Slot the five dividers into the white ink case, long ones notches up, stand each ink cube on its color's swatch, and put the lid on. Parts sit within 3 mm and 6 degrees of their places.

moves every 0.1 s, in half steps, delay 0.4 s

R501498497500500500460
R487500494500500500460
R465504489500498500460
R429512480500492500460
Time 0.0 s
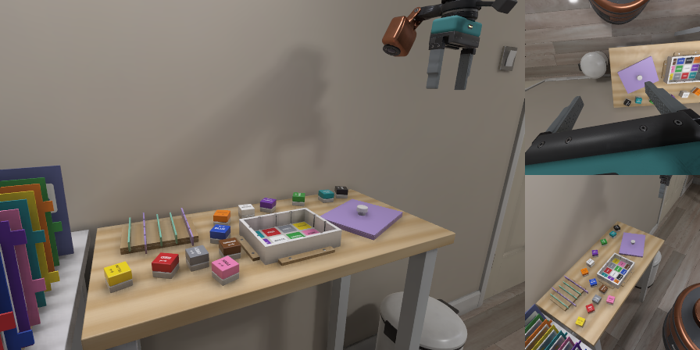C516 R597498415500600500417500444110

R399518473500486500460
R377524467500474500474
R368526464500462500500
R365528463501446502500
R366530465501432502500
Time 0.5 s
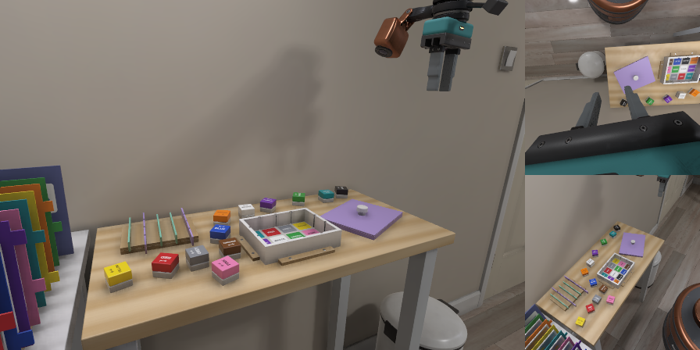C516 R587499413500600500419500441024

R371530466499420503500
R381530470498412501500
R392528472498408501500
R404526474499408503500
R413526476499406503500
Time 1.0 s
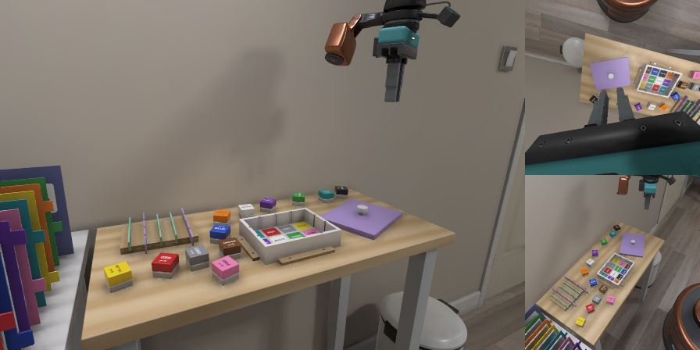C516 R560506406501600500448501415017

R419524479499406503500
R424524479498406501500
R427524481498408501500
R430524482500408500500
R433524482500406500500
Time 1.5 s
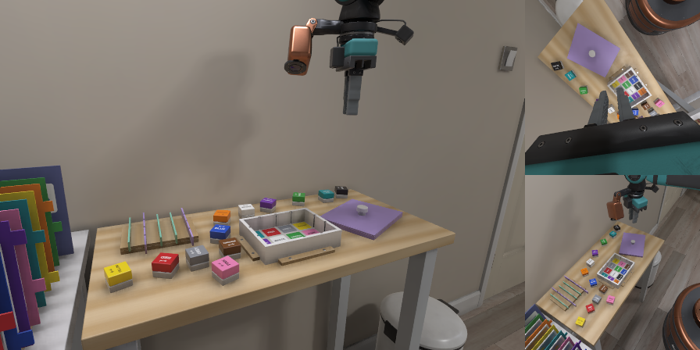C516 R539512401500600500513500401017

R435524481500406500500
R436528483498406501500
R436530483498408501500
R437530482498408501500
R435534481500408500500
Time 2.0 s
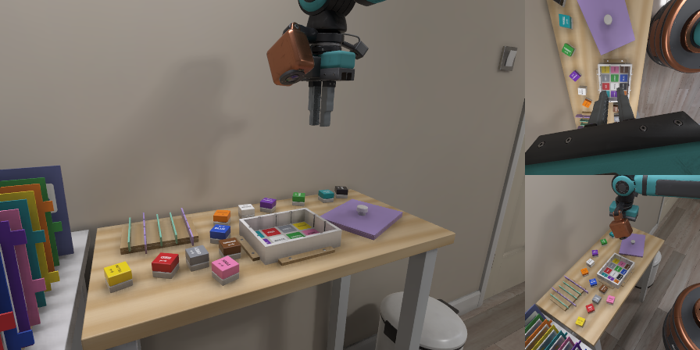C516 R526517398500600501568500426017

R433538482500408500500
R430550482500408500500
R426562479500410500500
R435572481500428500500
R448576485500456500500
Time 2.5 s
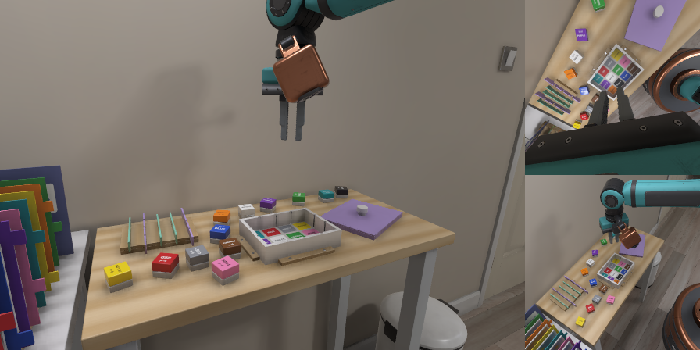C516 R510524394500600500600500492017

R469566491
R485550495
R497532499499500503500
R502520499
R503510501
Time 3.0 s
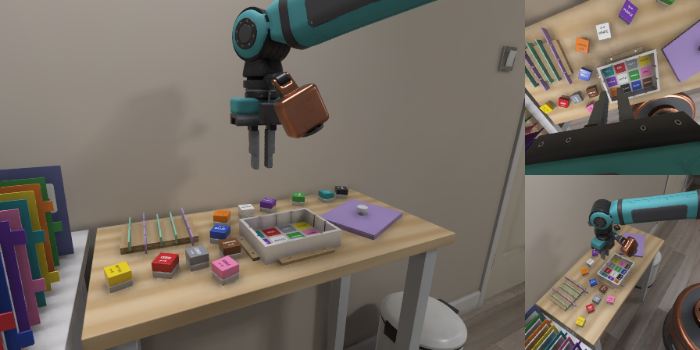C516 R497539391501600500593499537017

R502504499500500500500
hold
hold
hold
hold
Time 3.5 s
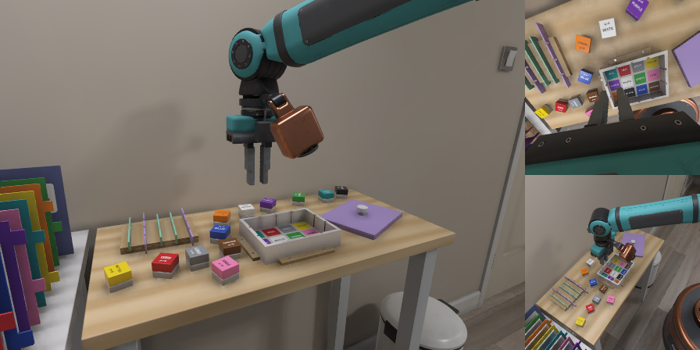C516 R497544391500600500593500538017

hold
R504494500
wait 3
R500498500
R482502502
R458506504
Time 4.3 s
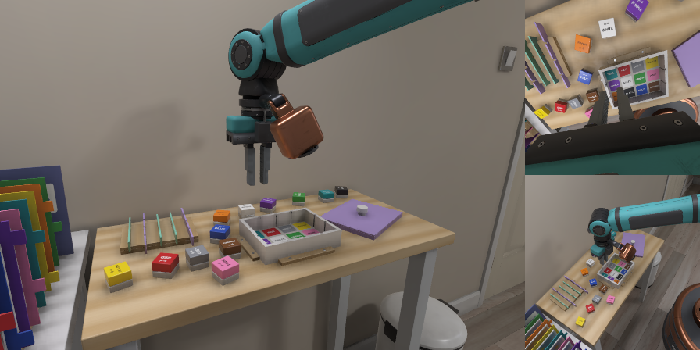C516 R497544391500600500593500538017

R424514509
R398522513
R381530516
R377536517
R383544515
R395550513
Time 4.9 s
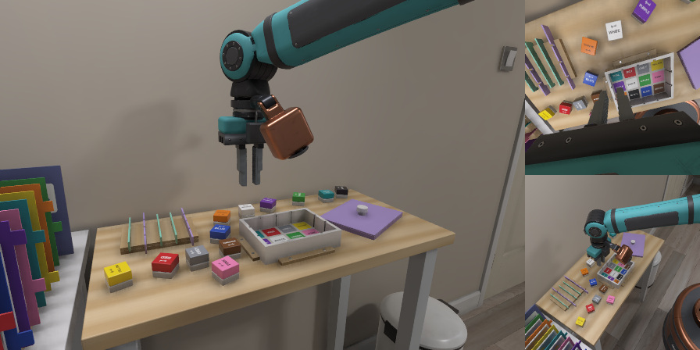C516 R489546392500600500593500538017

R422552510
R448550506
R474542504
R491532501
R500520500
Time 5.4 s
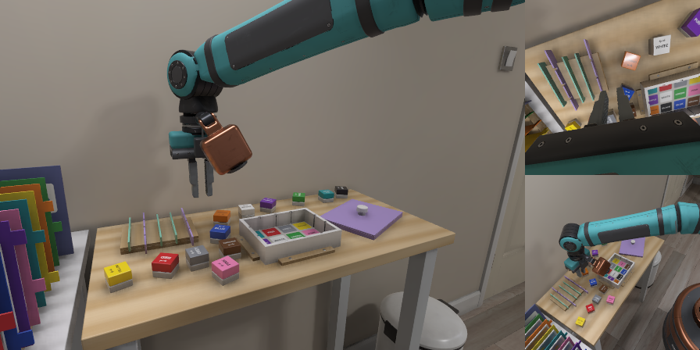C516 R464555395501600500593499538017

R503512501
R503506501
hold
hold
hold
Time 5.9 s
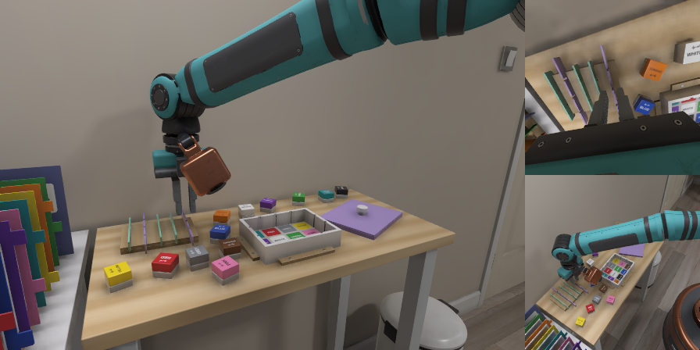C516 R459563396500600500593500538017

R502508499
R502522499
R502530499
R503528501
R504518500
hold
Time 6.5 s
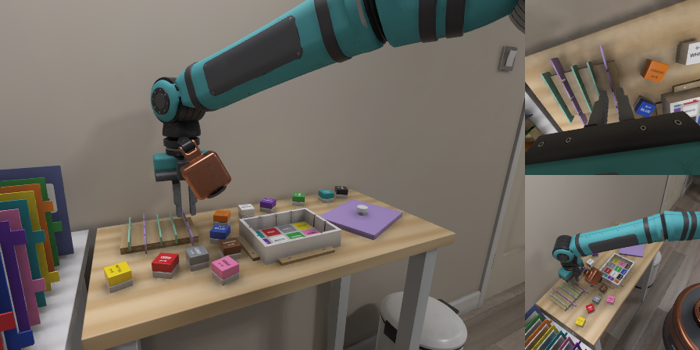C516 R459564396500600500593500538017

R502500499
hold
hold
hold
R503496501500498500483
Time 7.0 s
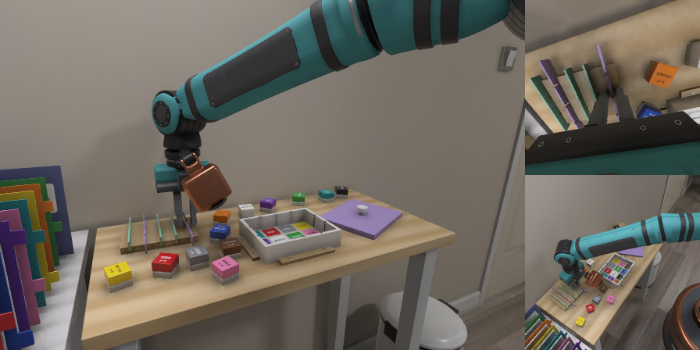C516 R459570396500600500593500538017

hold
hold
hold
hold
hold
R502488499
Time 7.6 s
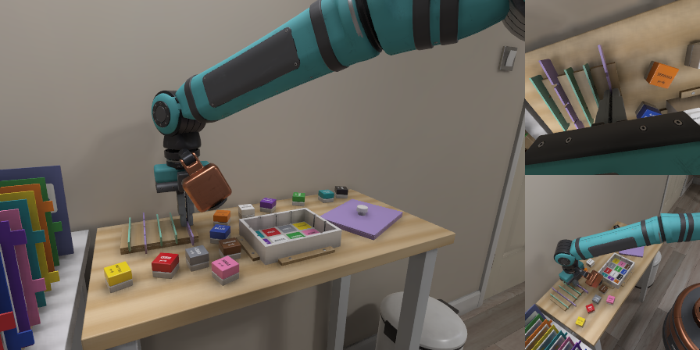C516 R459569396500600500592500538002

R503478498
R508454498501502502500
R518436496500510500500
R549426491500530500500
R578432485500552500500
R601446481500572500500
R606462477498582501500
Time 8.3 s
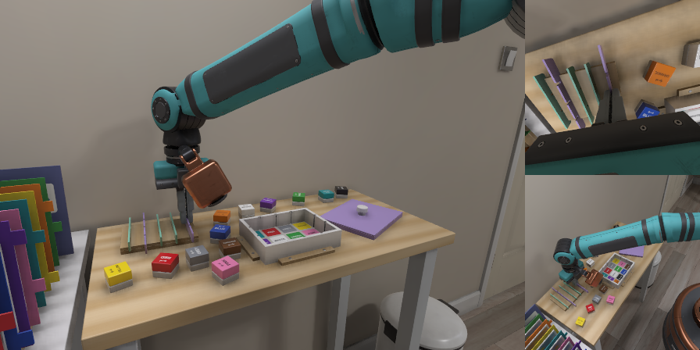C516 R459566396500600500593500538002

R602478480498586501500
R599486482500588500500
R596490481500588500500
R595494479500588500500
R600498479500588500500
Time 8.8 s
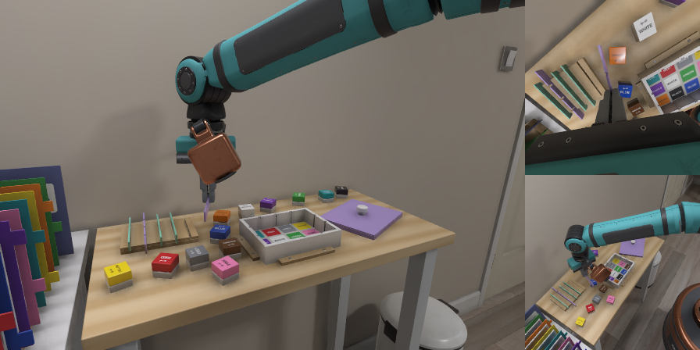C516 R476554393500600500600500496002

R603502481500588500500
R607508479500584500500
R604514479500574500500
R587524482500552500500
R564528486500530500500
